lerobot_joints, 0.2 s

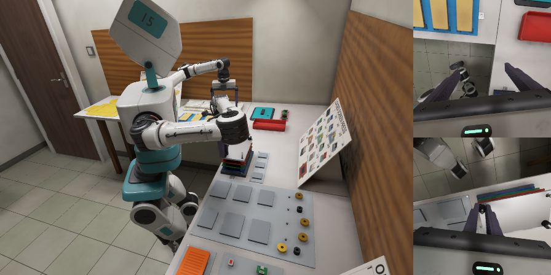R joints 101 27 -98 121 -83 83 -41, 337 -65 911, 0 0 -100, 72 69 0, 18. L joints 94 65 -79 111 97 -103 -55, 410 309 980, 0 0 -100, 97 -22 0, 122. Torso joints 327. Base. Camera 226 -939 1516, 4 86 -50, 99 -10 -9
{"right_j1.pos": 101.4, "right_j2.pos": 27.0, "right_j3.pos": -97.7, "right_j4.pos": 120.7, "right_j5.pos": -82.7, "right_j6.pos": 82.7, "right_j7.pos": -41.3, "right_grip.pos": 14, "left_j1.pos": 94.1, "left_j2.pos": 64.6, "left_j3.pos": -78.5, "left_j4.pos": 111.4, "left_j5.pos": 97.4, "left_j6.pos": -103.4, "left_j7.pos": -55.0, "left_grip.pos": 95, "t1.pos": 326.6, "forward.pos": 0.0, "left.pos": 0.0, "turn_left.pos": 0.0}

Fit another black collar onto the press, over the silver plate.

{"right_j1.pos": 101.4, "right_j2.pos": 27.0, "right_j3.pos": -97.8, "right_j4.pos": 120.8, "right_j5.pos": -82.8, "right_j6.pos": 82.6, "right_j7.pos": -41.3, "right_grip.pos": 25, "left_j1.pos": 94.2, "left_j2.pos": 64.6, "left_j3.pos": -78.5, "left_j4.pos": 111.4, "left_j5.pos": 97.4, "left_j6.pos": -103.4, "left_j7.pos": -55.0, "left_grip.pos": 95, "t1.pos": 326.5, "forward.pos": 0.0, "left.pos": 0.0, "turn_left.pos": 0.0}
